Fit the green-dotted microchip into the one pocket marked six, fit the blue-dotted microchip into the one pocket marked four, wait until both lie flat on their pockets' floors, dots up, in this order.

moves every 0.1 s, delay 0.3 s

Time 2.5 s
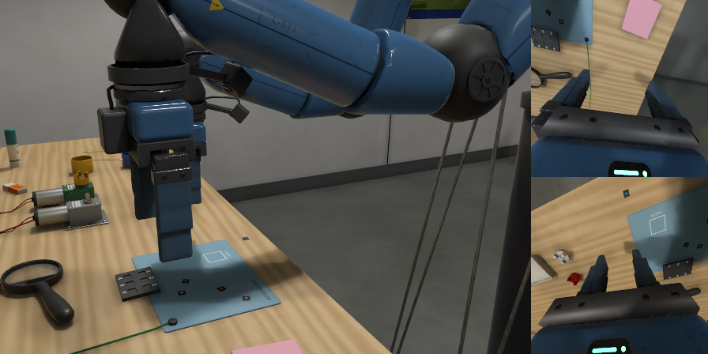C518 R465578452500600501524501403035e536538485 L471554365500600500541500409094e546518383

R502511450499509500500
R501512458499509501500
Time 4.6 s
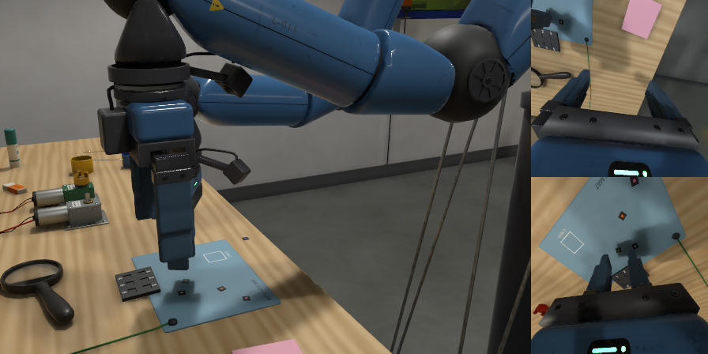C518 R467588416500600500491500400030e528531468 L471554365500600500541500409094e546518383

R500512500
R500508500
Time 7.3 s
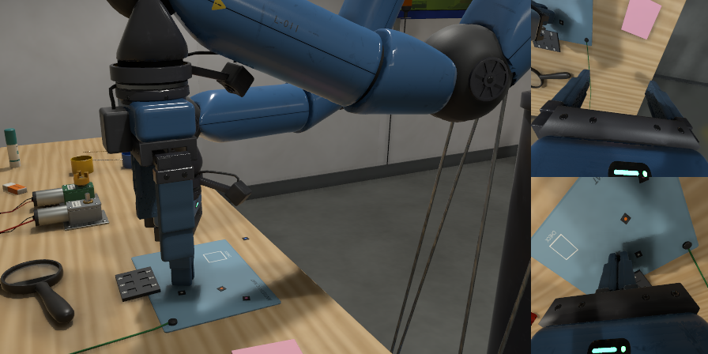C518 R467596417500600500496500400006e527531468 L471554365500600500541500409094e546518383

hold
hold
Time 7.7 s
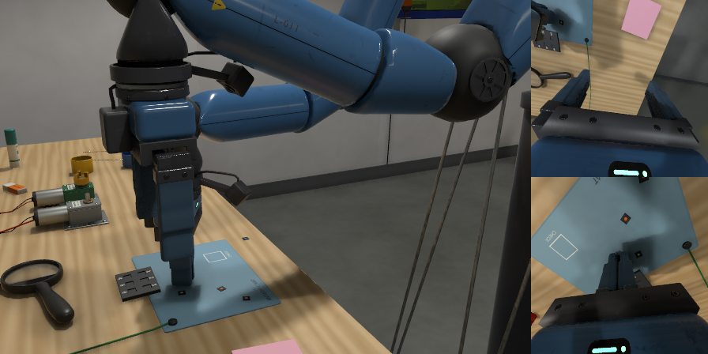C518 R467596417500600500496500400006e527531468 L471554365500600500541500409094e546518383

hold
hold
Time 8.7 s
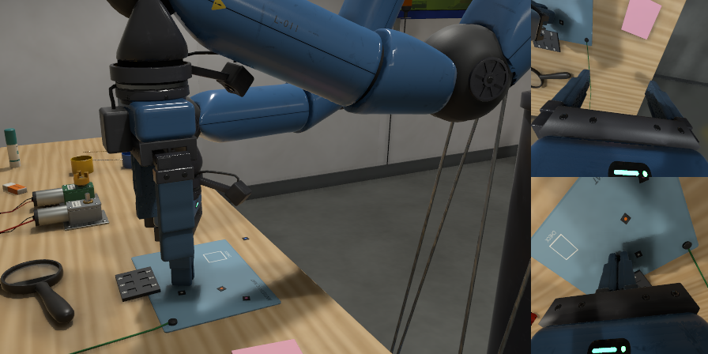C518 R467596417500600500496500400006e527531468 L471554365500600500541500409094e546518383

hold
hold
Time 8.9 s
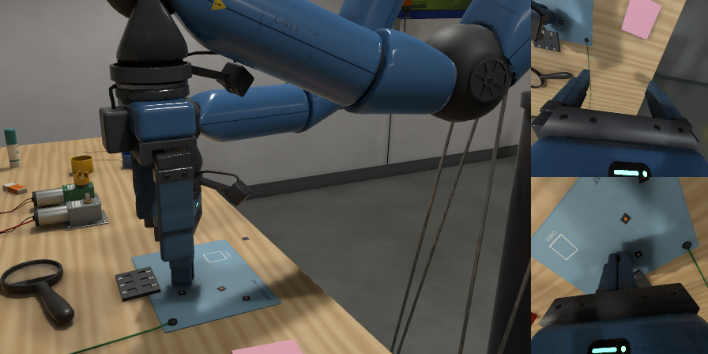C518 R467596417500600500496500400006e527531468 L471554365500600500541500409094e546518383

hold
hold
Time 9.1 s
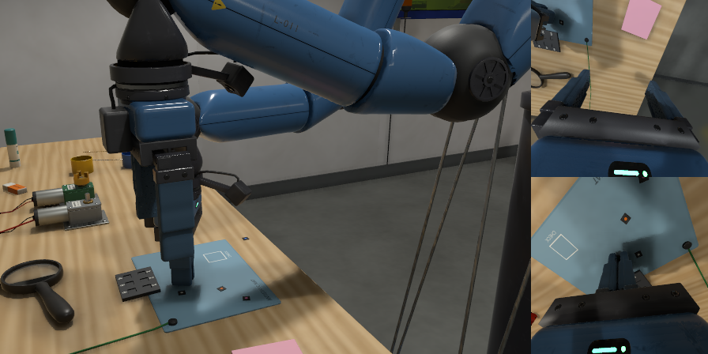C518 R467596417500600500496500400006e527531468 L471554365500600500541500409094e546518383

hold
hold
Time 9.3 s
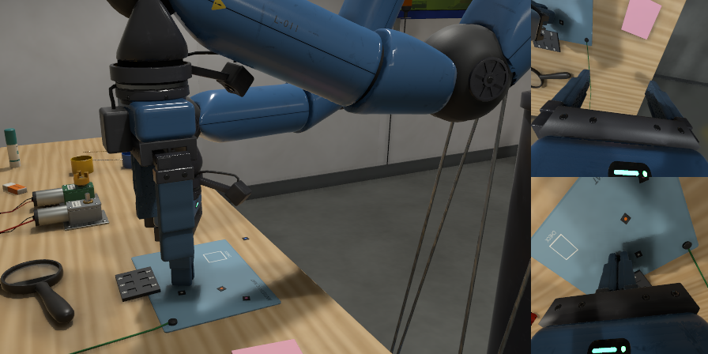C518 R467596417500600500496500400006e527531468 L471554365500600500541500409094e546518383

hold
hold
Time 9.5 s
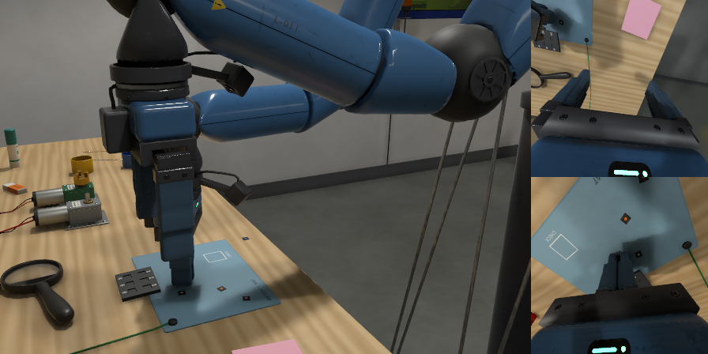C518 R467596417500600500496500400006e527531468 L471554365500600500541500409094e546518383

hold
hold
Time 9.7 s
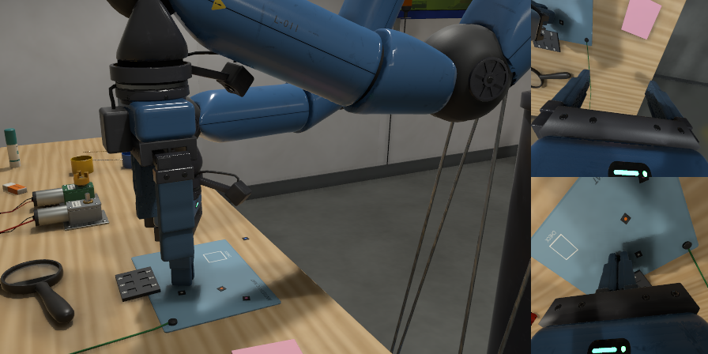C518 R467596417500600500496500400006e527531468 L471554365500600500541500409094e546518383

hold
hold
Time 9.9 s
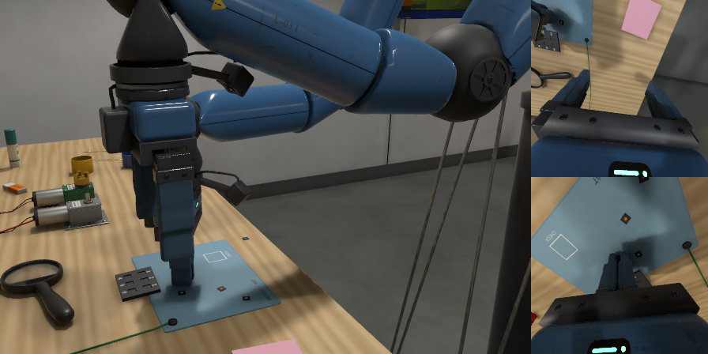C518 R467596417500600500496500400006e527531468 L471554365500600500541500409094e546518383

hold
hold
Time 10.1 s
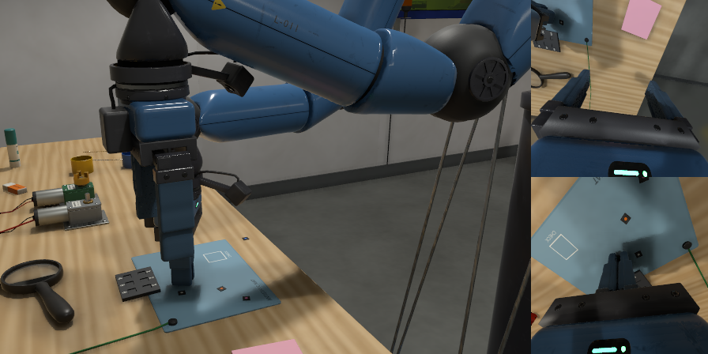C518 R467596417500600500496500400006e527531468 L471554365500600500541500409094e546518383

hold
hold
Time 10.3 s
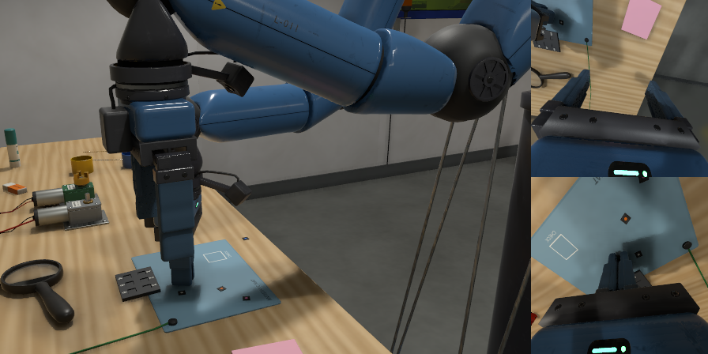C518 R467596417500600500496500400006e527531468 L471554365500600500541500409094e546518383

hold
hold
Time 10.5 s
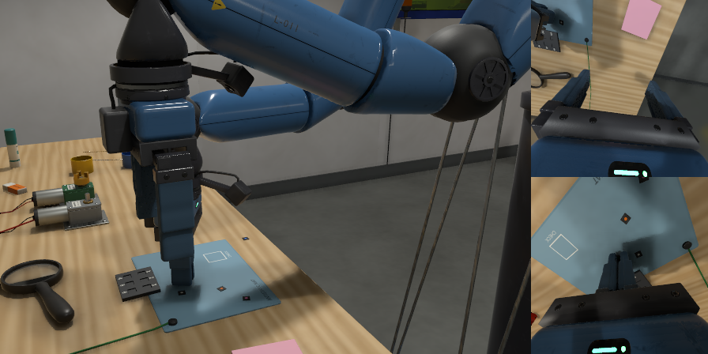C518 R467596417500600500496500400006e527531468 L471554365500600500541500409094e546518383

hold
hold
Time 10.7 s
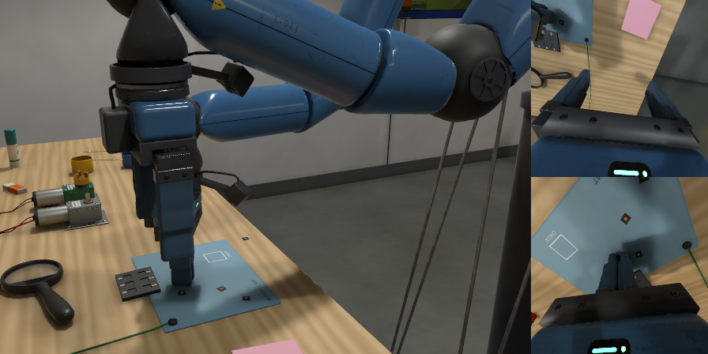C518 R467596417500600500496500400006e527531468 L471554365500600500541500409094e546518383

hold
hold
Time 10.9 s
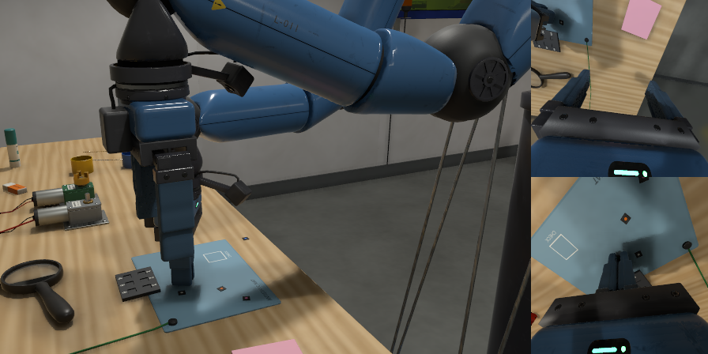C518 R467596417500600500496500400006e527531468 L471554365500600500541500409094e546518383

hold
hold
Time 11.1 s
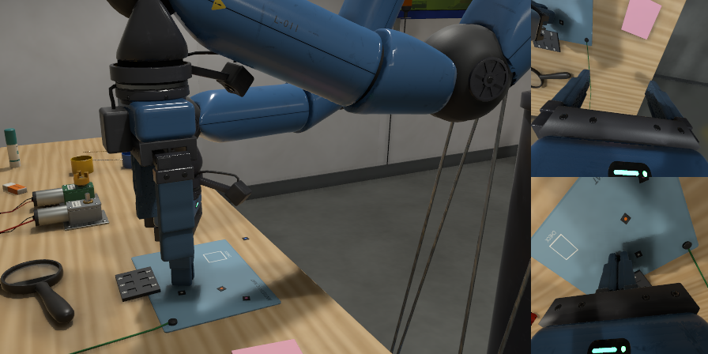C518 R467596417500600500496500400006e527531468 L471554365500600500541500409094e546518383

hold
R500504501
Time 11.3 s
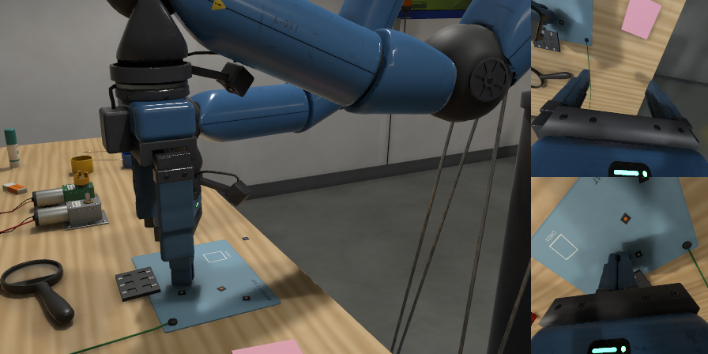C518 R467596417500600500496500400006e527531468 L471554365500600500541500409094e546518383

hold
R500503501
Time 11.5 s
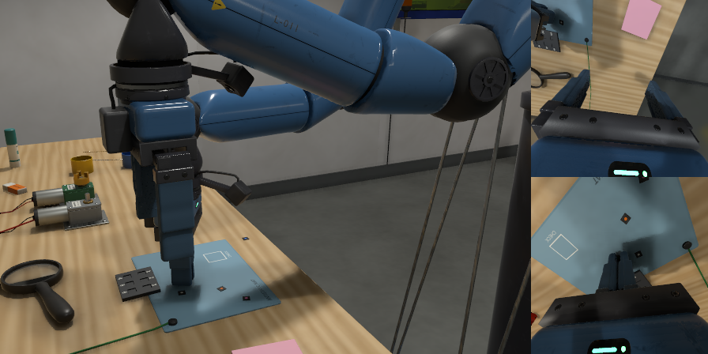C518 R467596417500600500496500400006e527531468 L471554365500600500541500409094e546518383

hold
R500502501
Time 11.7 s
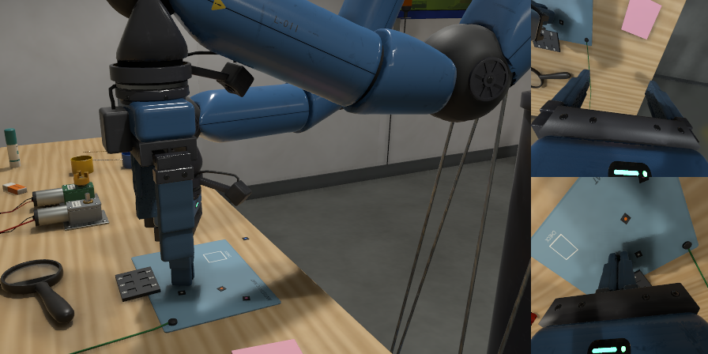C518 R467596417500600500496500400006e527531468 L471554365500600500541500409094e546518383

hold
R500502501500500500497
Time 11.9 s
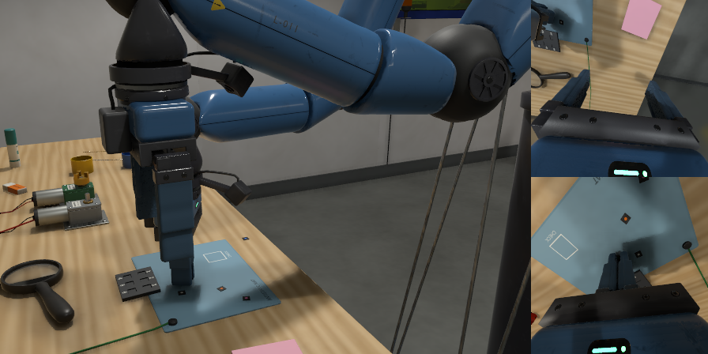C518 R467596417500600500496500400006e527531468 L471554365500600500541500409094e546518383

hold
hold
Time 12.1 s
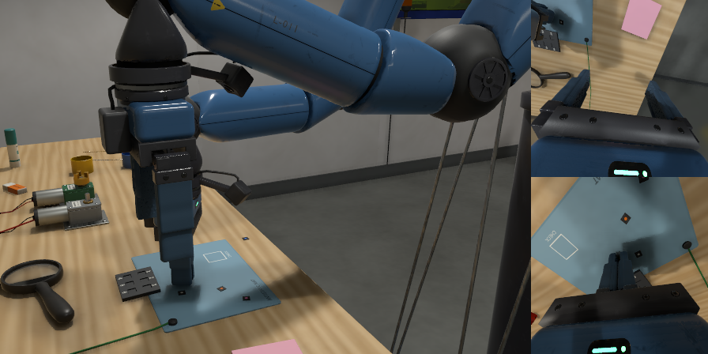C518 R466596417500600500496500400005e528531468 L471554365500600500541500409094e546518383

hold
hold
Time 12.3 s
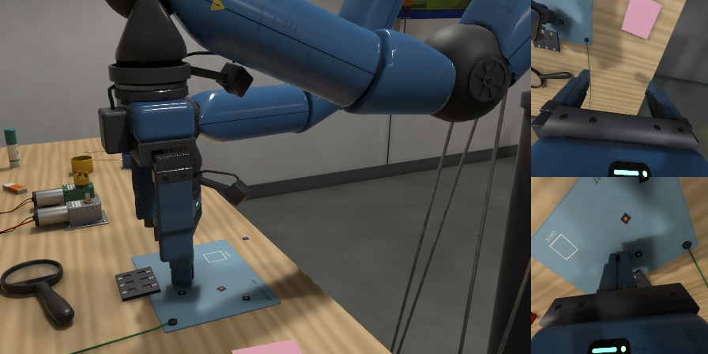C518 R466596417500600500496500400005e528531468 L471554365500600500541500409094e546518383

hold
hold
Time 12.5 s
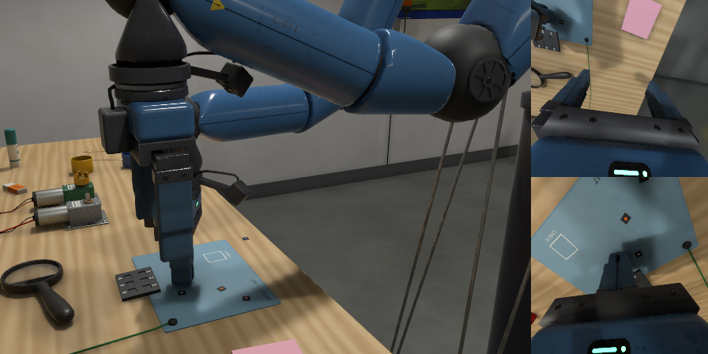C518 R466596417500600500496500400005e528531468 L471554365500600500541500409094e546518383

R500501500
R500501500500500500522
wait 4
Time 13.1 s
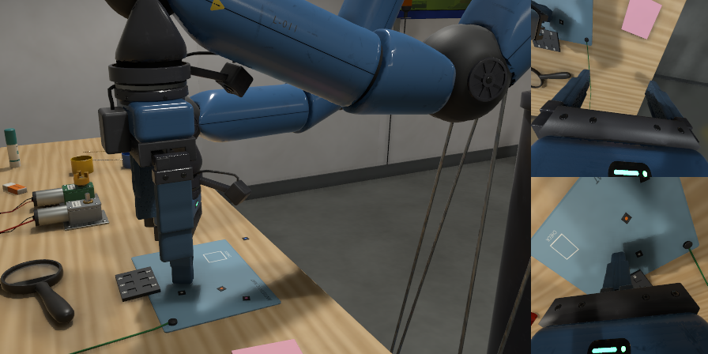C518 R466596417500600500496500400000e528531468 L471554365500600500541500409094e546518383

hold
R500499500
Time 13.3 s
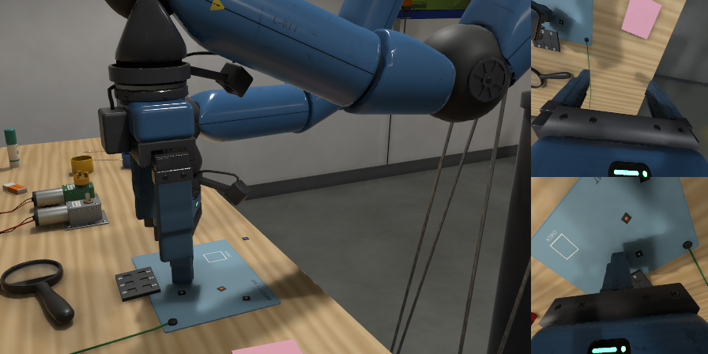C518 R466596417500600500496500400005e528531468 L471554365500600500541500409094e546518383

R500493500
R499487498500500500518
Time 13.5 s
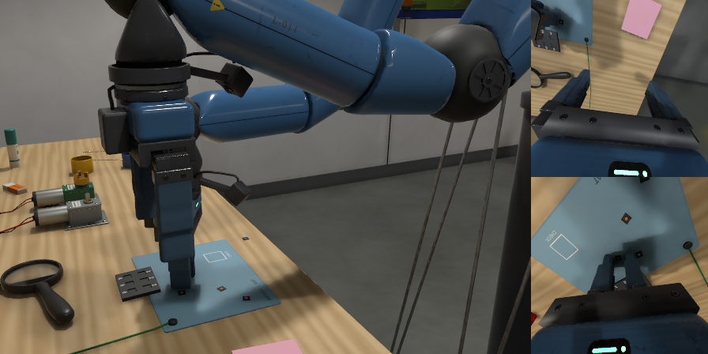C518 R467596417500600500496500400022e528531468 L471554365500600500541500409094e546518383

R496484485
R492485473
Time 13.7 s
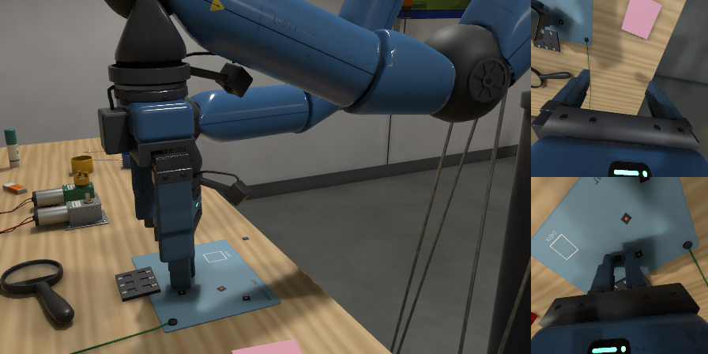C518 R467596417500600500496500400022e528531468 L471554365500600500541500409094e546518383

R494491480
R498497493
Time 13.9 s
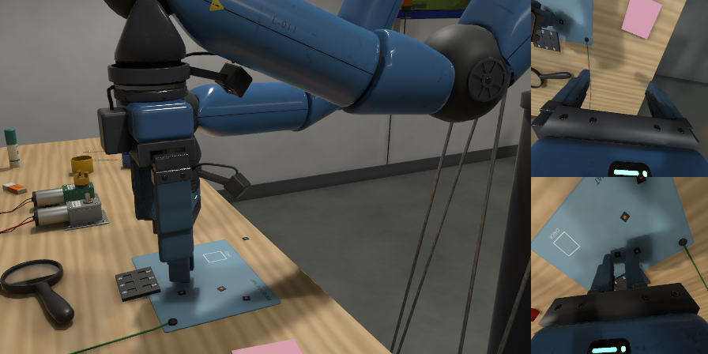C518 R466592416500600500496500400022e528531468 L471554365500600500541500409094e546518383

hold
hold
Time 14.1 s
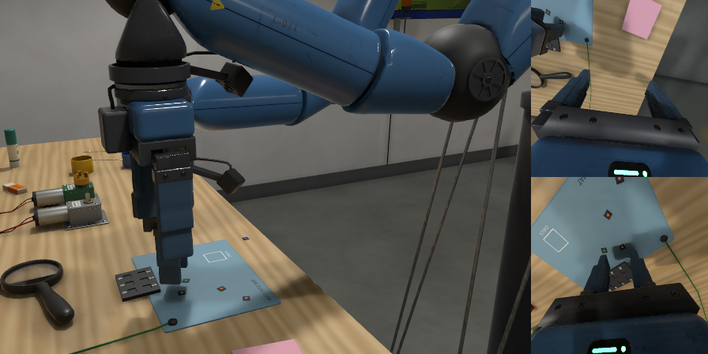C518 R465590411500600500496500400036e524528463 L471554365500600500541500409094e546518383

hold
hold
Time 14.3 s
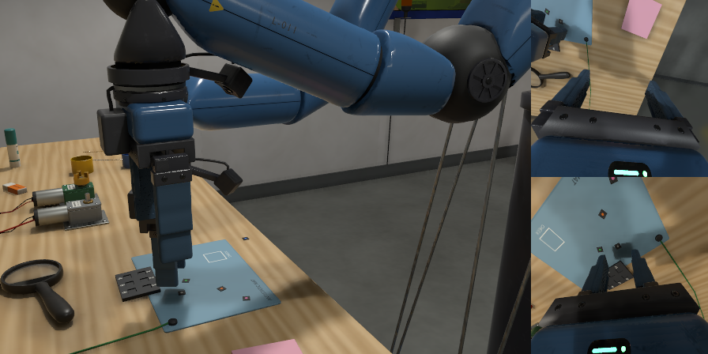C518 R464589409500600500496500400040e523527462 L471554365500600500541500409094e546518383

hold
R502501506500500500473
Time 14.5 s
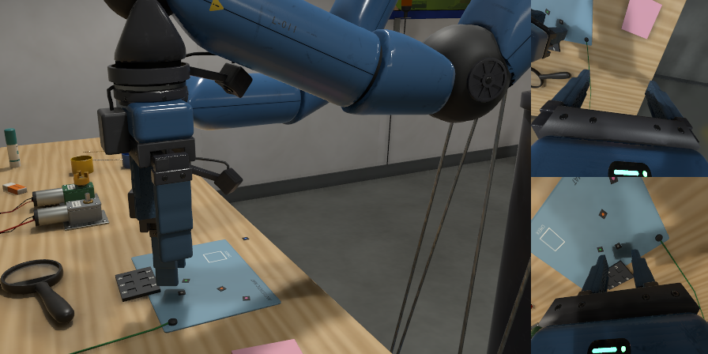C518 R464589409500600500496500400040e523527462 L471554365500600500541500409094e546518383

R504503513
R506507518
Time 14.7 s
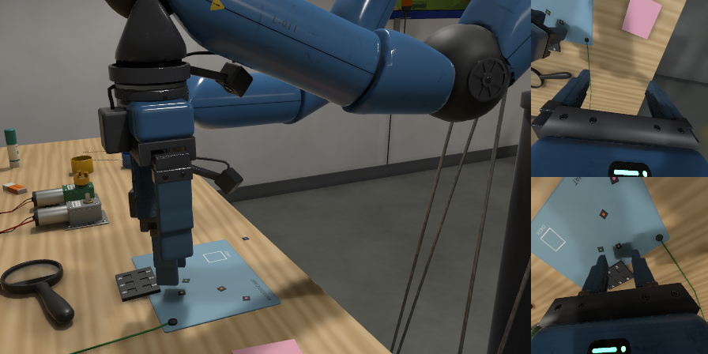C518 R464589409500600500496500400040e524527462 L471554365500600500541500409094e546518384

R506509518
R504510512
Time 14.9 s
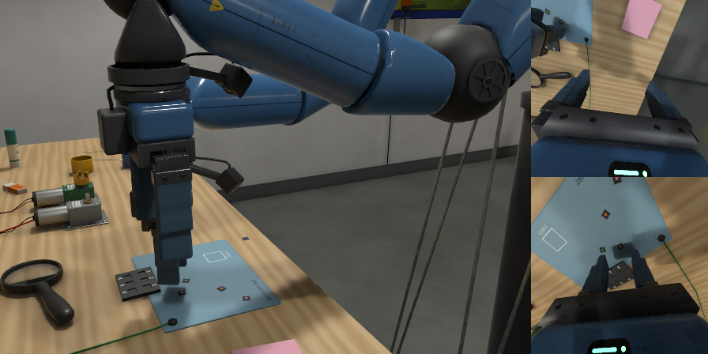C518 R465590411500600500496500400040e524527463 L471554365500600500541500409094e546518383

R502510506
R500508502
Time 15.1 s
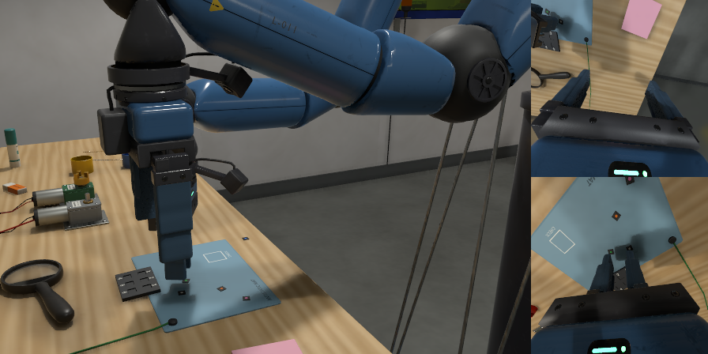C518 R466591415500600500496500400016e526530466 L471554365500600500541500409094e546518383

R500506500
R500506500
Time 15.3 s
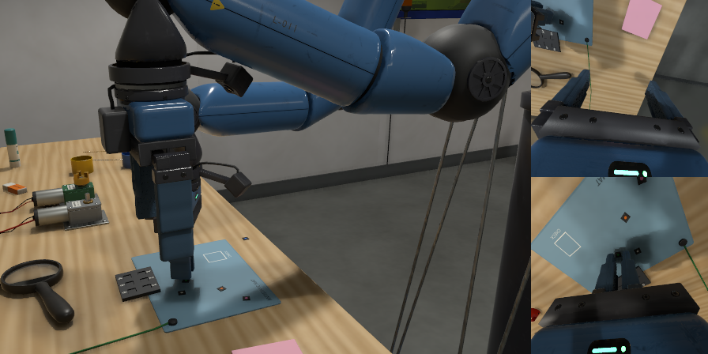C518 R467594417500600500496500400013e528531468 L471554365500600500541500409094e546518383

R500506500
R500505500
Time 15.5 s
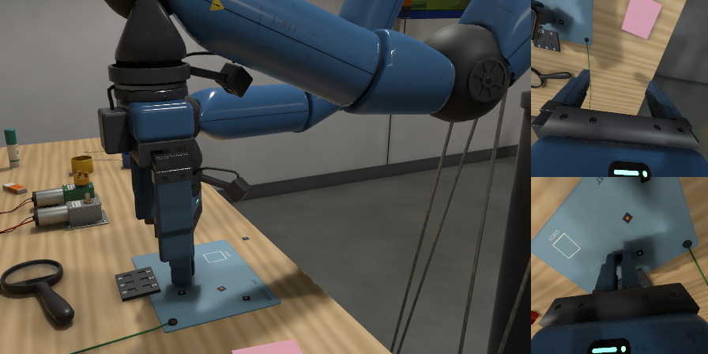C518 R467595417500600500496500400013e528531468 L471554365500600500541500409094e546518384

hold
hold
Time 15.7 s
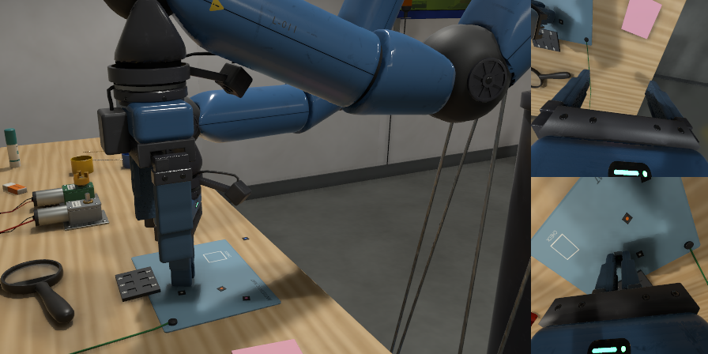C518 R467596417500600500496500400013e528531468 L471554365500600500541500409094e546518383

R500505501500501500497
hold
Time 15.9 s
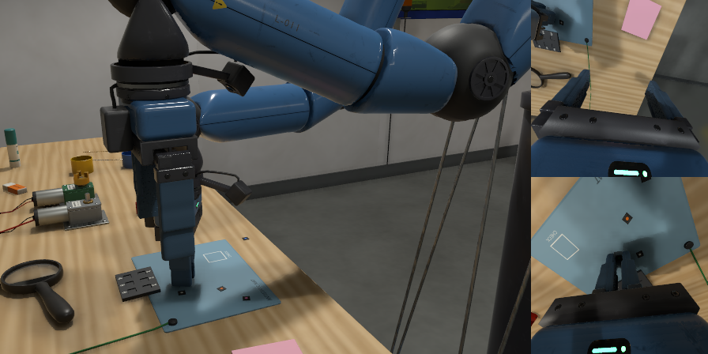C518 R467596417500600500496500400013e527531468 L472554365500600500541500409094e546518383

hold
R500505500500500500500
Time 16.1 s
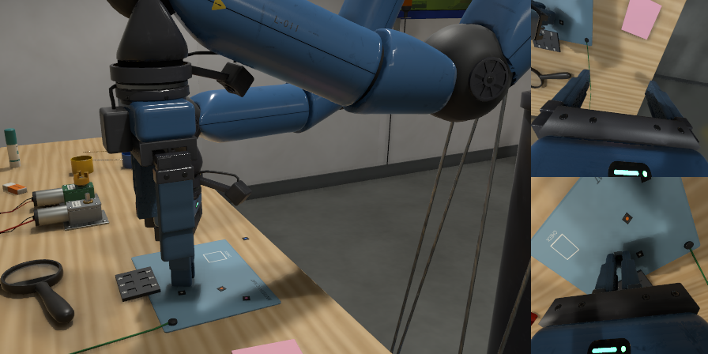C518 R467596417500600500496500400013e528531468 L471554365500600500541500409094e546518384

hold
hold
hold
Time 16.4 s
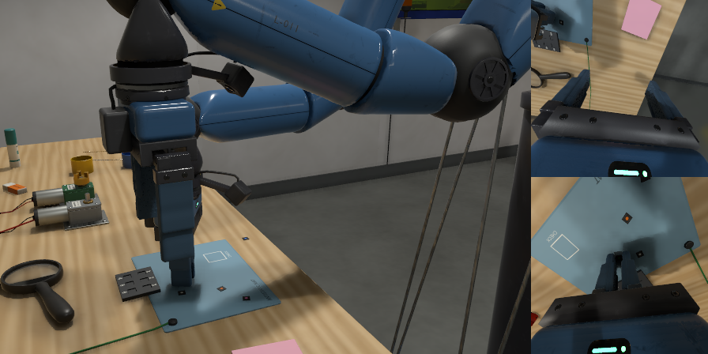C518 R467596417500600500495500400013e528531468 L471554365500600500541500409094e546518383

hold
hold
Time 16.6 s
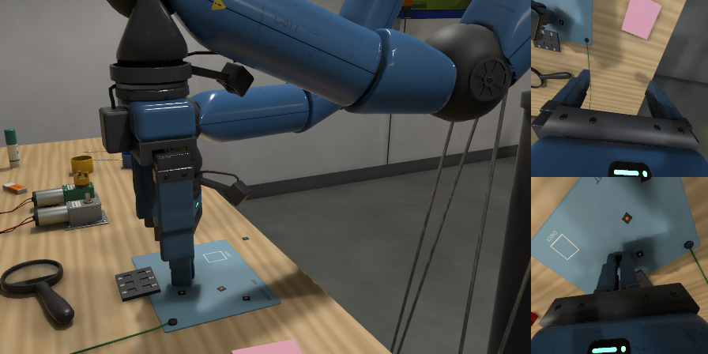C518 R466596417500600500495500400010e528531468 L471554365500600500541500409094e546518383

R500505500500500500497
hold
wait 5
